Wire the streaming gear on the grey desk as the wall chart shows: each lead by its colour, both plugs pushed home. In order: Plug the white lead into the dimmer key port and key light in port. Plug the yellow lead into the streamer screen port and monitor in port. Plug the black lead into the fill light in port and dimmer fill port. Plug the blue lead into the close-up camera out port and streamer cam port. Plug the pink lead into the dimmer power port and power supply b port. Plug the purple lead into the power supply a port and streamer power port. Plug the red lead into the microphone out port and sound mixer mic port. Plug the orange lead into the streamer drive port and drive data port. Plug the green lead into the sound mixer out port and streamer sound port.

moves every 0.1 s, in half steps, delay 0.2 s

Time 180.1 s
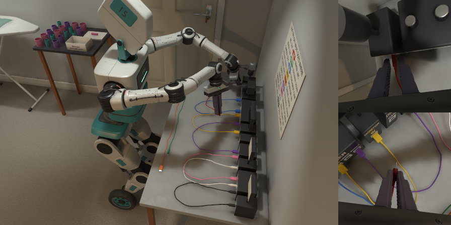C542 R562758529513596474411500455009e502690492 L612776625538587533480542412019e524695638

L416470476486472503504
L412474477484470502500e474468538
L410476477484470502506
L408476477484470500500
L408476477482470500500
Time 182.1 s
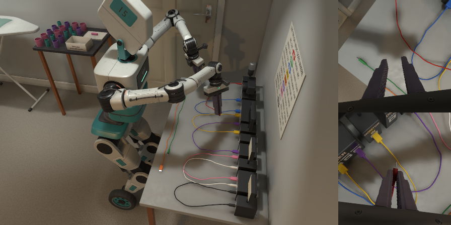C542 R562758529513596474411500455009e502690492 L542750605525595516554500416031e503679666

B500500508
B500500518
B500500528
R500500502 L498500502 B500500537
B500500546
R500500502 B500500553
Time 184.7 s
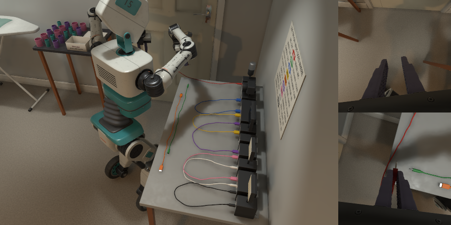C542 R524758656529596498490501401009e522690585 L449750681500596530600500500031e377679681

hold
hold
hold
R521504488
R545510472500502500500
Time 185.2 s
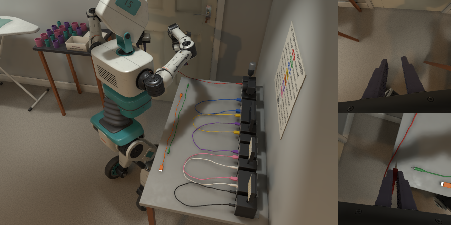C542 R523758657529596498490501401009e522690586 L448750681500596530600500500031e375679681

R564514462500504502500
R572514457
R577514455498504500500
R577516455
R577516455500504500500
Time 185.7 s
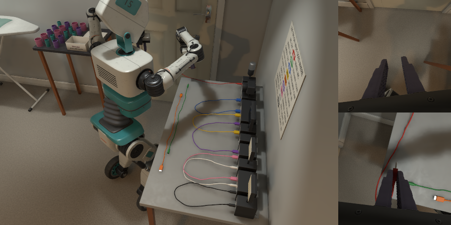C542 R538761648529596497488501401009e531690578 L448750681500596530600500500031e375679681

R577516453500504500500
R577514453500504500500
R577514455500504500500
R577514455498504500500
R577516455498504500500
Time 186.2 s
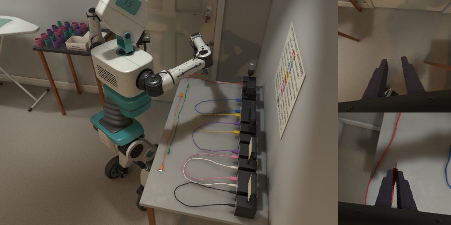C542 R559765635529596496484501401009e542692565 L448750681500596530600500500031e375679681

R577516453500504498500
R577514453500504498500
R577514455500504500500
R577516455500504500500
R572518457500504500500
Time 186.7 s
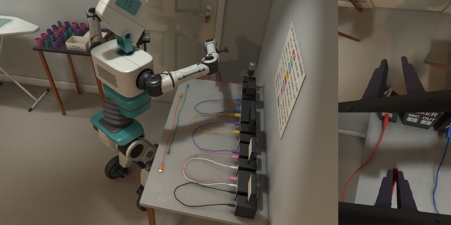C542 R580770622529596494480500402009e548695553 L448750681500596530600500500031e375679681

R568520462
R557526473500502498500
R544530484
R533530489
R525526494
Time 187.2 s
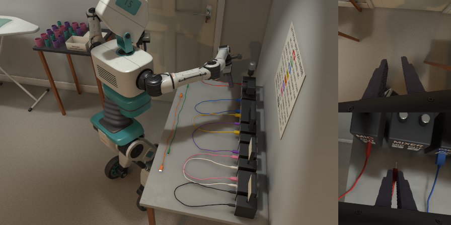C542 R598776612528596493477500403009e551699548 L448750681500596530600500500031e375679681

R514516497
hold
hold
hold
R508500503500500502500
R514500503
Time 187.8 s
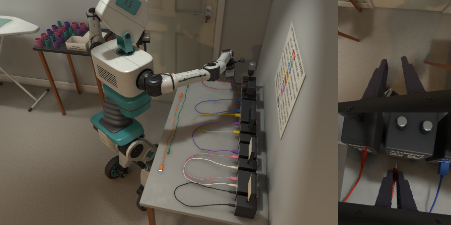C542 R603780611529595493477500403009e551703549 L448750681500596530600500500031e375679681

R514500501
R514500497
R514500497
R512500497
R512500497
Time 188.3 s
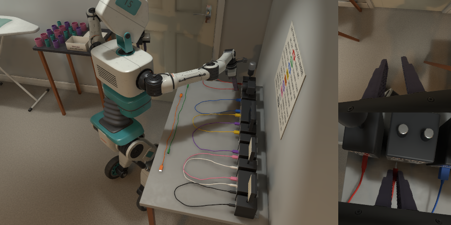C542 R606780611528596493477500403009e550703552 L448750681500596530600500500031e375679681

R517500496
R520500496500500496500
R525500494499500494500
R529500493499500494500
R535498493499500492500
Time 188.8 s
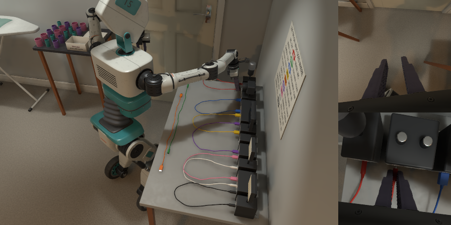C542 R609780610528596493477500403009e549704553 L448750681500596530600500500031e375679681

R531498493
R525498494501500492500
R514498497503500494500
R504498498502500496500
R500498500500500498500
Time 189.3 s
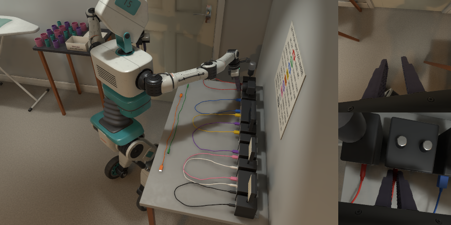C542 R610780610528596492477499403009e548705555 L447750681501596530600500500031e375679681

R496498500
R496498502500500500500
hold
hold
R496498502500500500510
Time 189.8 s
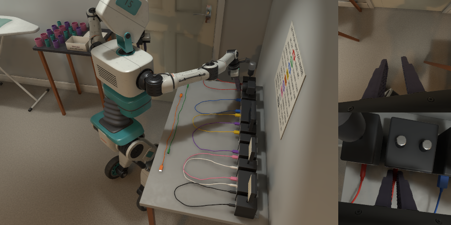C542 R610781610529596493477500403009e549704553 L448750681500596530600500500031e375679681

R496498502500500500509
hold
hold
R498500500
hold
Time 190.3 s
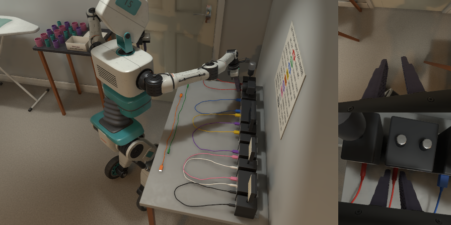C542 R610780610529596493477500403019e549704553 L448750681500596530600500500031e375679681

R498486500
R494460499500500502500
R478444494
R456444480500496500500
R437452464500492500503
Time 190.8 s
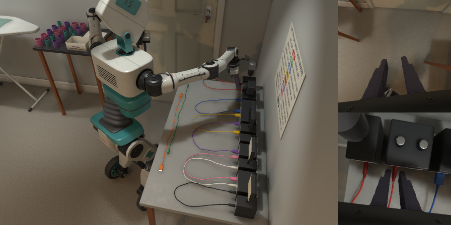C542 R608775610528596493477500403018e549702552 L448750681500596530600500500031e375679681

R422462454500492502500
R416468452500492502505e510466419
R414472452498490502500e505474430
R412472451498490502506e501480432
R414472452500492502500
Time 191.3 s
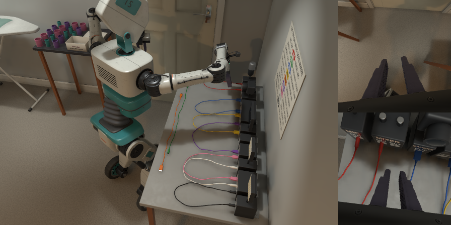C542 R589763600530595496485501401023e554692531 L448750681500596530600500500031e375679681

R414472450498492504500
R414472450498490504500
R414472452498490502503
R416472454498492502500
R428476459498494502500
